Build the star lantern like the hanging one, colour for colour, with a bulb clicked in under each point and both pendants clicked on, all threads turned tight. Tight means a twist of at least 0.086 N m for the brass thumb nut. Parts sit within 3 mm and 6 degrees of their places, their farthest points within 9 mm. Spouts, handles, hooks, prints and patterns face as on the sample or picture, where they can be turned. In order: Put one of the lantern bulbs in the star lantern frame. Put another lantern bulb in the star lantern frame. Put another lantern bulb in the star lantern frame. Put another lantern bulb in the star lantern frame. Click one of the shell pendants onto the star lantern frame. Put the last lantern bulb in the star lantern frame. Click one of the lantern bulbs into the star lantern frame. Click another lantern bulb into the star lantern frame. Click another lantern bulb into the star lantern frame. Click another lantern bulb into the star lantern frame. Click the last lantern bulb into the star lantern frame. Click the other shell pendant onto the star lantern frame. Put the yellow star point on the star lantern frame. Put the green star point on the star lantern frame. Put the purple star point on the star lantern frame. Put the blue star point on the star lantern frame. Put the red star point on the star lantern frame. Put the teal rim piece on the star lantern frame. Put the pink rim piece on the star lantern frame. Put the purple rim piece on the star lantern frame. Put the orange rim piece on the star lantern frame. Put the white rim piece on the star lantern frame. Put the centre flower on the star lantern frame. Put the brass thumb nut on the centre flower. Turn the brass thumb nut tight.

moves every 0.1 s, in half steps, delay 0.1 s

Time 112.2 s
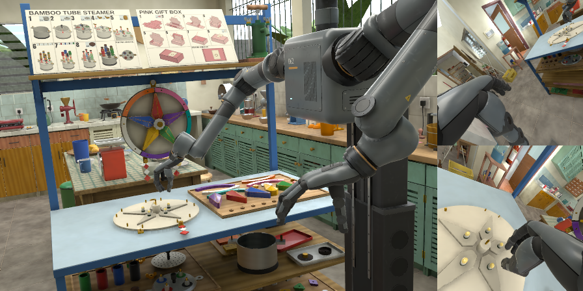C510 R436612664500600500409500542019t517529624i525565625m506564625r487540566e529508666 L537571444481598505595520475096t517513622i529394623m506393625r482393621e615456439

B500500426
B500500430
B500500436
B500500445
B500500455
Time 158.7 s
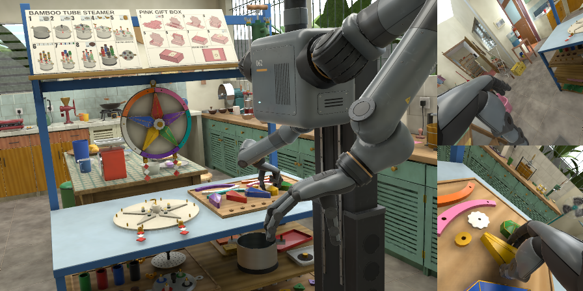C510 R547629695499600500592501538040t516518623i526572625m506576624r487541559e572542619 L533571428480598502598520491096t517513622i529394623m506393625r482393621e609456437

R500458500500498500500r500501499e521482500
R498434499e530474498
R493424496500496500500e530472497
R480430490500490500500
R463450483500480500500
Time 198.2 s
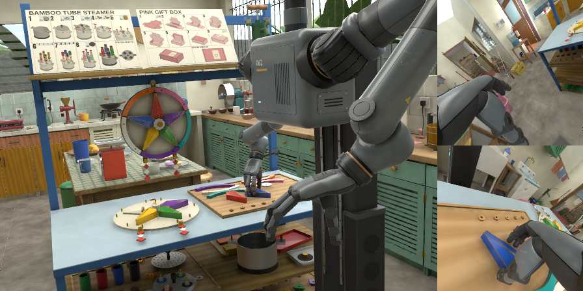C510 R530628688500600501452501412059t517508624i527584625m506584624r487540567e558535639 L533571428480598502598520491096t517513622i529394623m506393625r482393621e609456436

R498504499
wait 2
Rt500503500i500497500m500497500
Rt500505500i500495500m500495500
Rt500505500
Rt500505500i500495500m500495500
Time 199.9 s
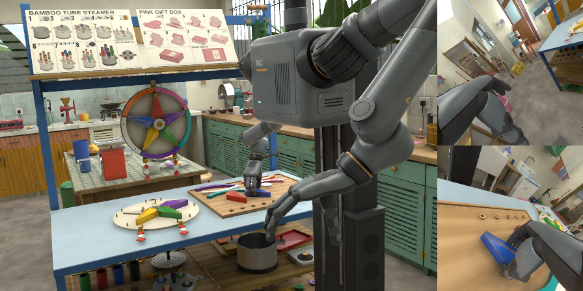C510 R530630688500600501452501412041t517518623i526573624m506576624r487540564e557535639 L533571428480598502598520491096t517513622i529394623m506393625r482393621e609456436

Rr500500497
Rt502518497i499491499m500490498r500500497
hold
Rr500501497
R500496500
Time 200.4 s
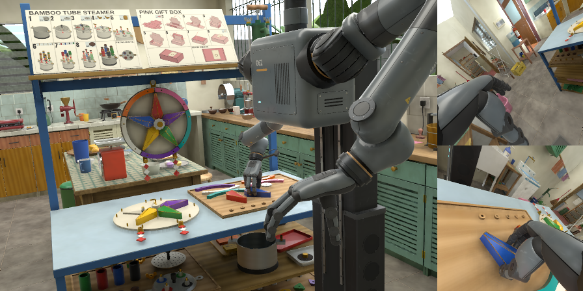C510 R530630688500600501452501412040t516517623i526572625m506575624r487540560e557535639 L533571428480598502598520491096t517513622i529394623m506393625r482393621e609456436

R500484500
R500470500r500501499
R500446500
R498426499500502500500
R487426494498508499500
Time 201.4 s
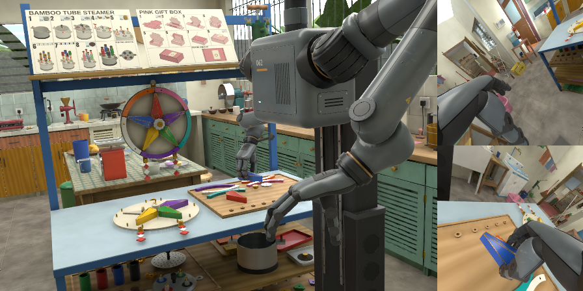C510 R521609685500600501437501423040t516517623i526572625m506575625r487542557e571531633 L533571428480598502598520491096t517513622i529394623m506393625r482393621e609456436

R437500481500538500500
R437500479500538500500
R437500481500536500500
R435500481499536502500
R435502481499538502500
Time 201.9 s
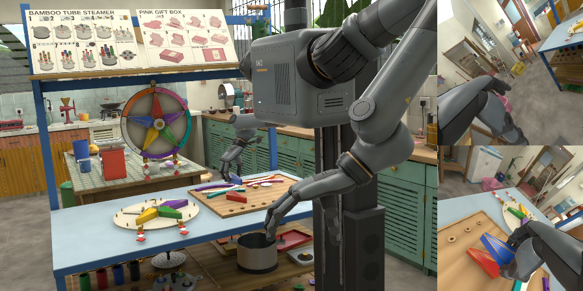C510 R504609680501600501414501450040t516517623i526572625m506575625r487542557e571538626 L533571428480598502598520491096t517513622i529394623m506393625r482393621e609456437

R437502481500538500500e499514481
R437500479500538500500e499514483
R437500479500538500500
R437502479500538500500
R437500481502538501500
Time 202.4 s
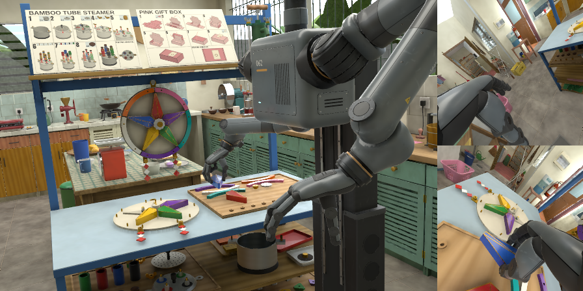C510 R486610675501600500401501483040t516517623i526572625m506575625r487542557e570543621 L533572428480598502598520491096t517513622i529394623m506393625r482393621e609456437

R437500481502538501500
R435500481500538500500e479520487
R435500481500538500500e481510501
R437500481500538500500e479512502
R437500481500538500500e471518500
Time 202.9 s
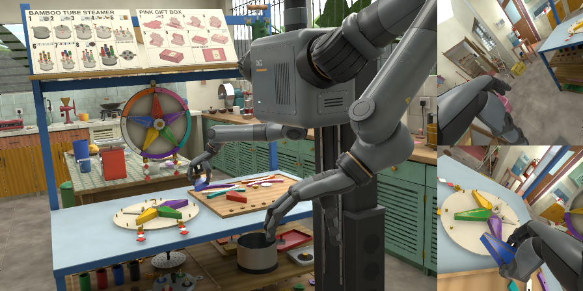C510 R468609670501600500402501519040t516517623i526572625m506575625r487542557e564549617 L532571427480598502598520491096t517513622i529394623m506393625r482393621e609456436

R437500481502538501500e463522497
R437502481502538501500e459522496
R437502481500538500500e453524496
R437500481500540500500e444526492
R437498481502540501500e440524492
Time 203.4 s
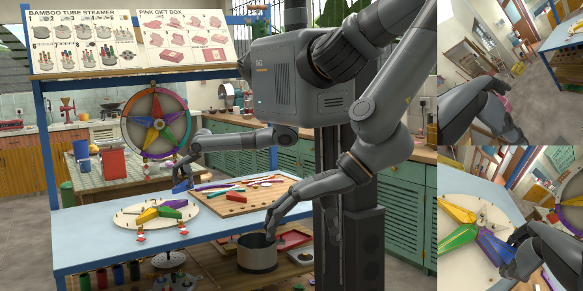C510 R451610664500600499415501552040t516517623i526572625m506575625r487542557e554554617 L533572428480598502598520491096t517513622i529394623m506393625r482393621e609456437

R437500481502538501500e434526484
R436500483500538500500e424528475
R437500481500538500500
R437500481502538501500
R437500481502536501500
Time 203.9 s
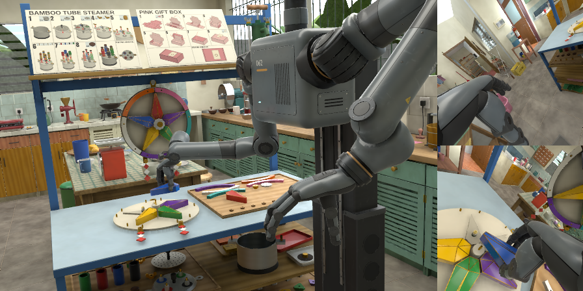C510 R434609659500600499439501579040t516517623i526572625m506575625r487542557e534562611 L533571428480598502598520491096t517513622i529394623m506393625r482393621e609456437

R437500481500536500500
R437500481500538500500
R437500481502538501500
R439502482502536501500
R444510483500532500500
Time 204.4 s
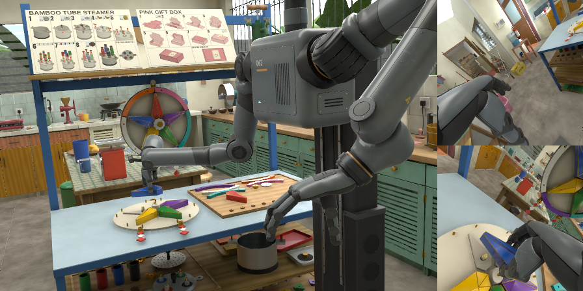C510 R416610654499600500470500596040t516517623i526572625m506575625r487542557e511562604 L533571428480598502598520491096t517513622i529394623m506393625r482393621e609456437

R458524487500524500500
R475538493500516500500
R489536497500508500500
R496526499
R500514500
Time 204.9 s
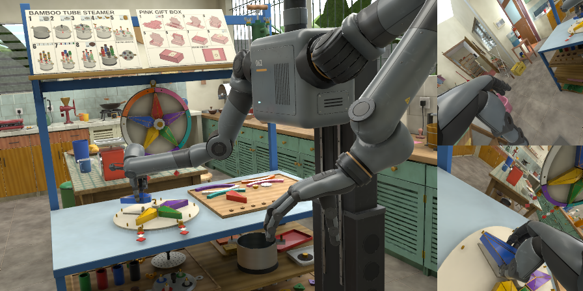C510 R406616651500600500490500600040t516517623i526572625m506575625r487542557e495558600 L532572428480598502598520491096t517513622i529394623m506393625r482393621e609456437

hold
hold
hold
R500500500500504500500
R499502502500510500500
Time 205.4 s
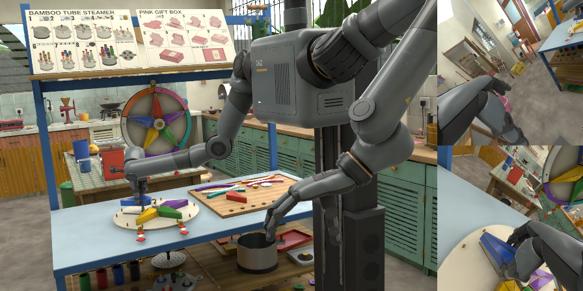C510 R406618651500600500490500600040t516517623i526572625m506575625r487542557e495558600 L533572428480598502598520491096t517513622i529394623m506393625r482393621e609456437

R497506503502510501500
R497512503502508501500
R499522502499506502500
R502530501
R502530501500500500500
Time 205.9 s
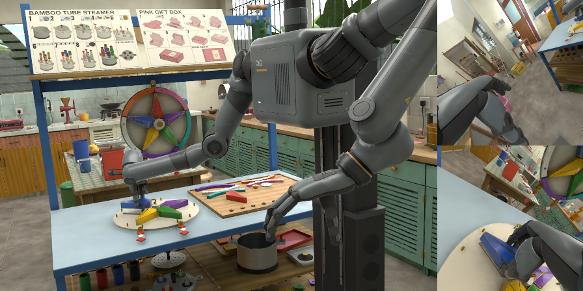C510 R406622651499600500498500600040t516517623i526572625m506575625r487542557e492557600 L532572428480598502598520491096t517513622i529394623m506393625r482393621e609456437

R500526500
R500522500
R500516500
hold
hold
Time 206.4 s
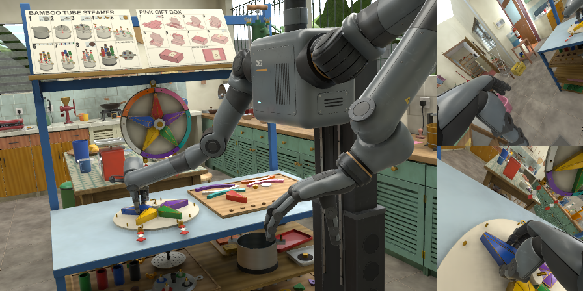C510 R406628651499600500498500600040t517517623i526572625m506575625r487542557e490556600 L532572428480598502598520491096t517513622i529394623m506393625r482393621e609456437

hold
Rt501514498i500493498m500493498
Rt500505500i500498500m500497500
R500500500t500499500i500501500m500501500
Rt500499500i500502500
Rt500499500i500502500m500502500
Rt500498500i500502500m500502500
Rt500495500i501507500m500506500r500499501
Rt500492500i501511500m500508500r500499505
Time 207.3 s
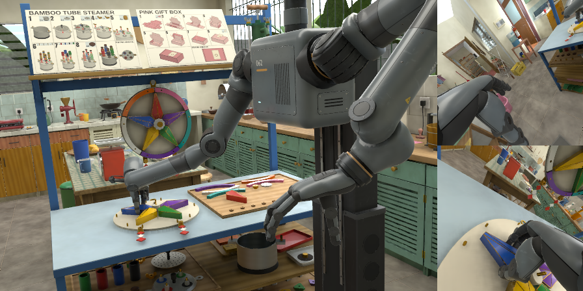C510 R406628651499600500498500600046t516514624i526575625m506578625r487542557e490556600 L533572428480598502598520491096t517513622i529394623m506393625r482393621e609456437

Rt500495500i501509500
Rm500503500r500499506
Rr500499505
Rr500499504
hold
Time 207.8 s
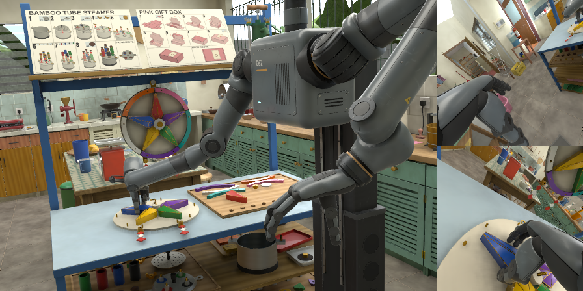C510 R406628651499600500498500600060t516508624i527585625m506585625r487540565e490556600 L533572428480598502598520491096t517513622i529394623m506393625r482393621e609456437

R500498500
R500496500r500500501
R500484500
R500470500
R506446502500502500500
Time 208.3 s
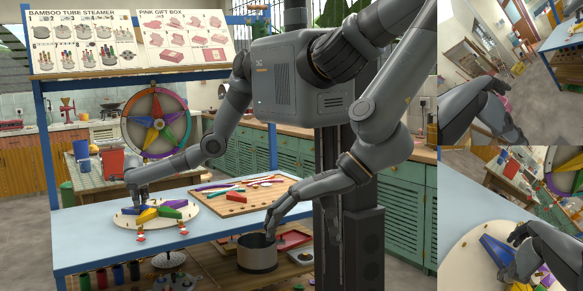C510 R406626651499600500498500600060t516508624i527585625m506585625r487540567e491556600 L532571428480598502598520491096t517513622i529394623m506393625r482393621e609456437

R518430503500506500500
R539438510500512500500
R562460516500518500500
R584482525501526498500
R600496530499532498500e556518500
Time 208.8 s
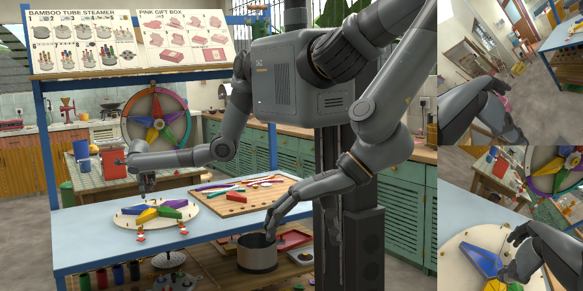C510 R416612654498600500509500600060t516508624i527585625m506585625r487540567e499560599 L533572427480598502598520491096t517513622i529394623m506393625r482393621e609456437

R606500530498534499500e559516499
R606500530500536500500e556514494
R608500530501536498500
R608502530501534498500
R606502530501534498500
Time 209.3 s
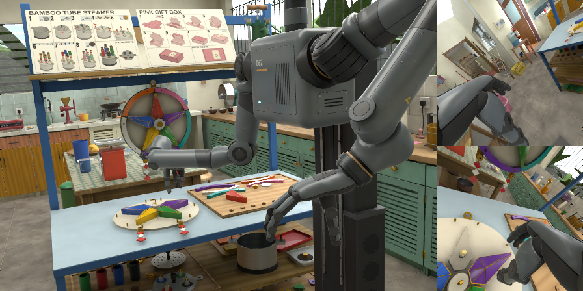C510 R445611662499600500540501592060t516508624i527585625m506585625r487540567e515564598 L533572428480598502598520491096t517513622i529394623m506393625r482393621e609456436

R606500530501536498500
R605500531498534499500
R607500532498534499500
R606500530501534498500e540500497
R607500528501534498500
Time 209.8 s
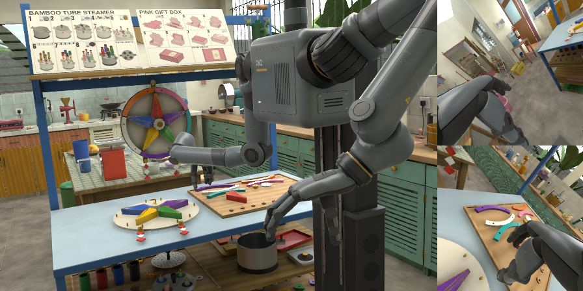C510 R475612671499600500568501574060t516508624i527585625m506585625r487540567e527566595 L533571428480598502598520491096t517513622i529394623m506393625r482393621e609456436

R606500530501534498500
R600502528500534500500
R586512526500528500500e537494515
R571526521499522498500e537492522
R548542514501516498500e519496512
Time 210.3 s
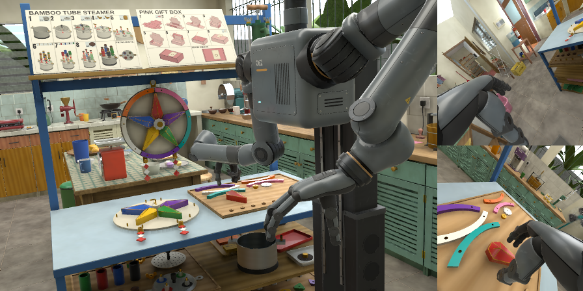C510 R501614678499600500586501551060t516508624i527585625m506585625r487540567e536565595 L533572427480598502598520491096t517513622i529394623m506393625r482393621e609456436

R525554507500508500500
R510548503
R500530500
R498514499
hold
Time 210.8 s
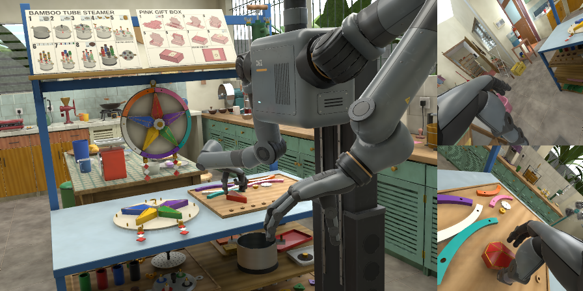C510 R506624680499600500589501546060t516508624i527585625m506585625r487540567e538565597 L532571428480598502598520491096t517513622i529394623m506393625r482393621e609456437

hold
R500508500500502500500
R501518498
R501520498
R500518500
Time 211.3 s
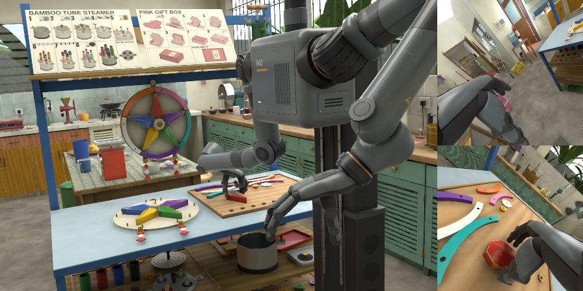C510 R506627679499600500589501545060t516508624i527585625m506585625r487540567e538565597 L533572428480598502598520491096t517513622i529394623m506393625r482393621e609456437

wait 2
R500500500
hold
Rt501503500i500498500m500497500
Rt501505500i500496500m500495500
Rm500495500
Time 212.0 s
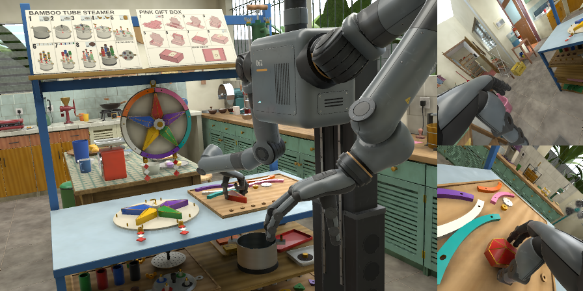C510 R506629679499600500589501546060t516508624i527585625m506584625r487540567e537565597 L533572428480598502598520491096t517513622i529394623m506393625r482393621e609456437

Rt500504500i500495500m500495500
Rt500504500i500495500m500495500
Rt500504500i500495500m500495500
Rt500504500i499495500m500495500
Rt500499500i500499500m500495500
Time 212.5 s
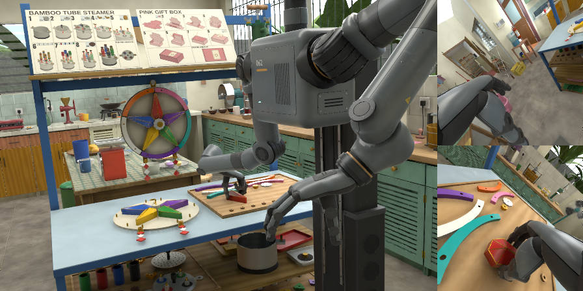C510 R506629679499600500589501546046t517514624i526578625m506577625r487540567e537565597 L533572428480598502598520491096t517513622i529394623m506393625r482393621e609456437

Rt500504499i500498499m500498499
Rt501512498i500495499m500496498r500500498
Rt501519497i499492499m500494498r500500497
Rt501518497i499491499m500493498
Rt501518497i499489498m500491498r500500497
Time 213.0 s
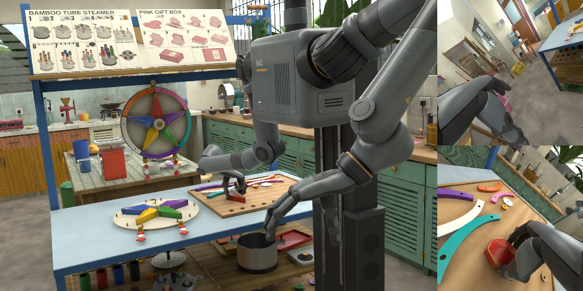C510 R506629679499600500589501546042t517517623i526576625m506574624r487540565e537565597 L533571428480598502598520491096t517513622i529394623m506393625r482393621e609456437

Rr500500497
hold
Rt502518497r500500497
hold
hold
R500496500r500501498
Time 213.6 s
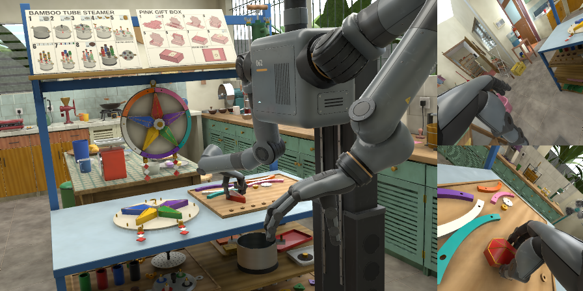C510 R506629679499600500589501546041t517517623i526576624m506573624r487540560e537565597 L533571428480598502598520491096t517513622i529394623m506393625r482393621e609456437

R500484500
R500468500
R500444500r500501498
R498426499501496498500
R488428498501488498500
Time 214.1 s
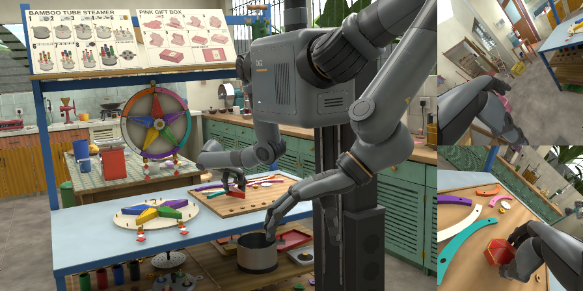C510 R506622680499600500589501546041t517517623i526576624m506573624r487541558e538565596 L533571428480598502598520491096t517513622i529394623m506393625r482393621e609456437

R478440496500480500500e526494512
R468466495500472500500e536490519
R464488495500466500500e529492515
R460500494498462501500e519494506
R458500494500462500500
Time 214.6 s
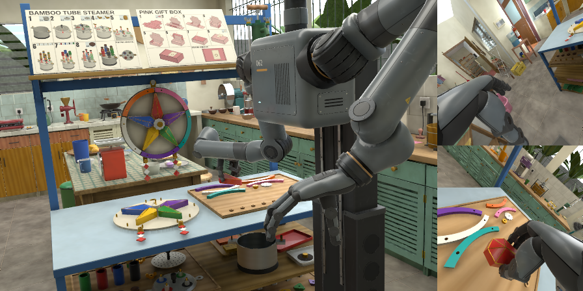C510 R500609679500600501577500563041t517517623i526576624m506573624r487542557e545563599 L533572428480598502598520491096t517513622i529394623m506393625r482393621e609456437

R458500494500462500500
R458500494500462500500
R458500494499462502500
R460500494499462502500e525488522
R460500494500462500500e535478544
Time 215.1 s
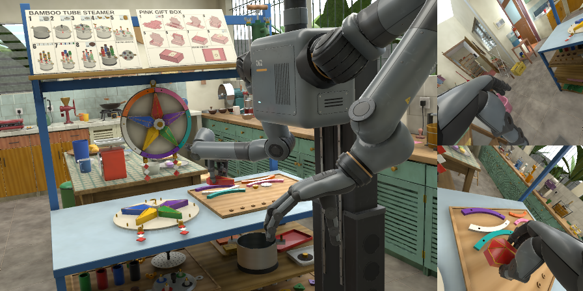C510 R488609677500600500550500587041t517517623i526576624m506573624r487542557e548562600 L533572427480598502598520491096t517513622i529394623m506393625r482393621e609456437

R460500494500462500500e538472555
R460500494499462502500e534466560
R460500494499462502500e530464561
R460500494500462500500e517472549
R460500494498462499500e507482531
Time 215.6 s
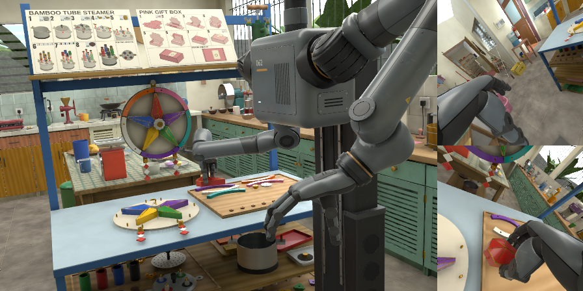C510 R477609675500600500516500599041t517517623i526576624m506573624r487542557e557554615 L533571428480598502598520491096t517513622i529394623m506393625r482393621e609456437

R458500494498462501500e503486524
R458500494499462502500
R460500494500462500500
R459498496500462500500
R458498494499462502500
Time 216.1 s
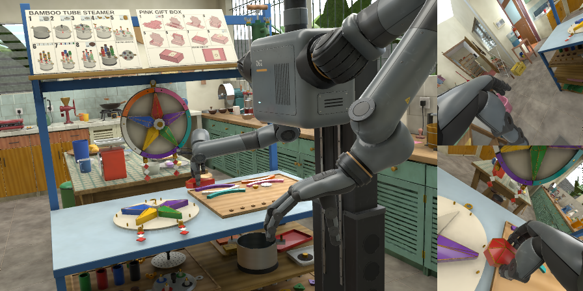C510 R466609673500600500480500598041t517517623i526576624m506573624r487542557e557550622 L533572428480598502598520491096t517513622i529394623m506393625r482393621e609456437

R458500494499462502500
R460500494499462502500
R460500494500462500500e490478534
R460500494500462500500
R458498494500462500500
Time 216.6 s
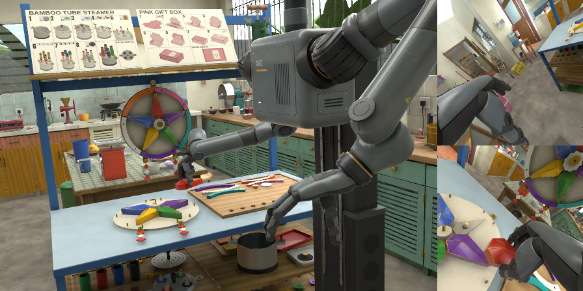C510 R454609672500600500446500584041t517517623i526576624m506573624r487542557e555546630 L533571428480598502598520491096t517513622i529394623m506393625r482393621e609456437

R458498494499462502500
R458500494499462502500
R460500494500462500500
R460498494498462499500
R458498494498462499500
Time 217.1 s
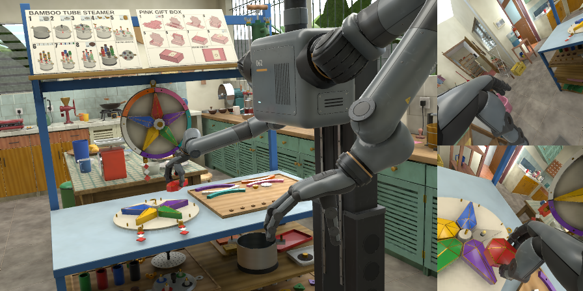C510 R443609670500600500420500559041t517517623i526576624m506573624r487542557e549540639 L533572428480598502598520491096t517513622i529394623m506393625r482393621e609456437

R458500494499462502500
R460500494499462502500
R460500494500462500500e453452540
R459498492500462500500
R459500492498462499500
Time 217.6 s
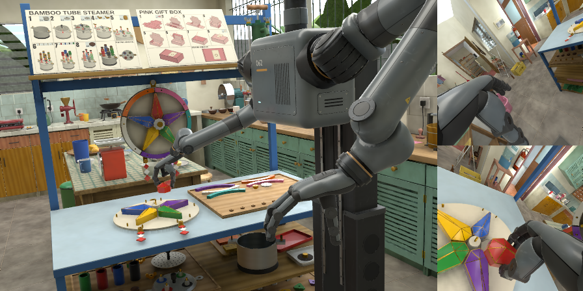C510 R432609668500600500404500527041t517517623i526576624m506573624r487542557e538530649 L533571428480598502598520491096t517513622i529394623m506393625r482393621e609456437

R460504494498462499500
R462508495500466500500
R472522496500474500500
R482536497499482502500
R492536500499490502500
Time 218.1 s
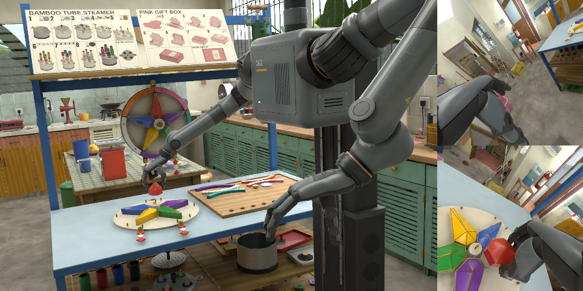C510 R421612667500600500400500495041t517517623i526576624m506573624r487542557e521519655 L532571428480598502598520491096t517513622i529394623m506393625r482393621e609456437

R498526499
R501514498
hold
hold
R498502501500496500500
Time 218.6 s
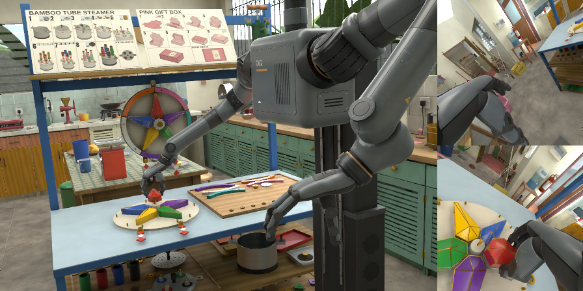C510 R420618667500600500400500490041t517517623i526576624m506573624r487542557e518523653 L533571428480598502598520491096t517513622i529394623m506393625r482393621e609456437

R497506503500494500500
R497514503500496500500
R499522502500498500500
R500526500
R500528500
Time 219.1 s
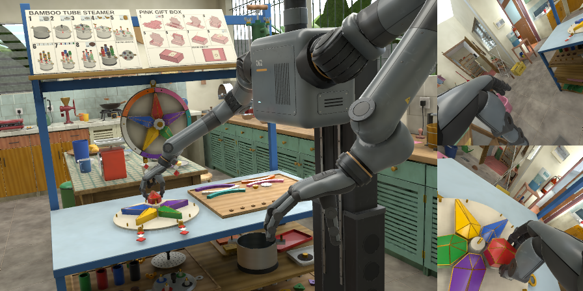C510 R420621667500600500401500487041t517517623i526576624m506573624r487542557e516525651 L532571428480598502598520491096t517513622i529394623m506393625r482393621e609456437

R500526500
R502522501
R500516500
R500512500
R500508500
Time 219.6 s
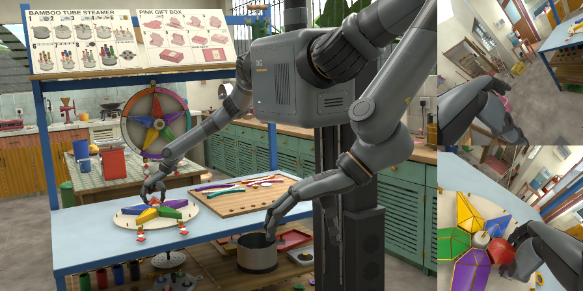C510 R420627667500600500401500487041t517517623i526576624m506573624r487542557e514530648 L533571428480598502598520491096t517513622i529394623m506393625r482393621e609456437

Rt503519497r500501500
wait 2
Rt501510499i500495499m500496499
R500500500t499500500i500500501m500499500r500499500
Rt500499500i500501500m500501500
Rt500499500i500502500m500502500
Rt500499500i500502500m500502500
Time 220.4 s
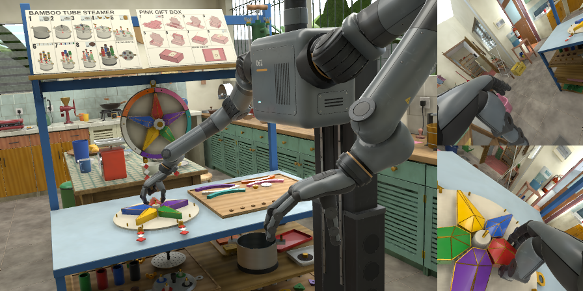C510 R420628667500600500401500487045t517514623i526577625m506575624r487542557e513531648 L533572428480598502598520491096t517513622i529394623m506393625r482393621e609456436

Rt500498500i500503500m500503500
Rt500495500i500505500m500507500r500499504
Rt500496500i500504500r500499505
Rt500498500r500498506
Rm500502500r500499506
Rr500500505
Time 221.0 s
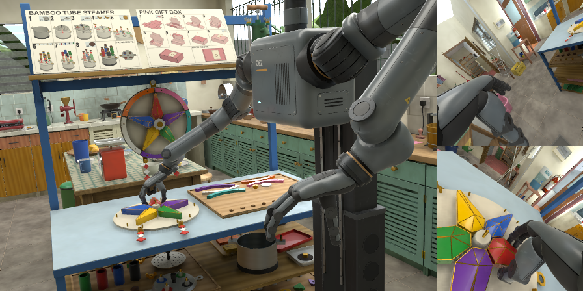C510 R420628667500600500401500487055t517510623i527582625m506582624r487540562e513531648 L533571428480598502598520491096t517513622i529394623m506393625r482393621e609456437

R500498500
R500492500
R500484500r500500501e503482511
R500470500
R500452500
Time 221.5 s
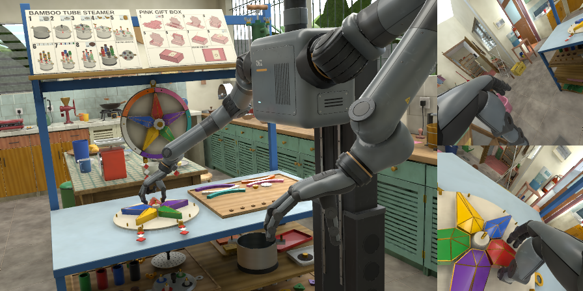C510 R420626667500600500401500487055t517511623i527582625m506582624r487540566e514529649 L532572428480598502598520491096t517513622i529394623m506393625r482393621e609456437

R502444501
R502446501
R500458500
R498472499
R499488498
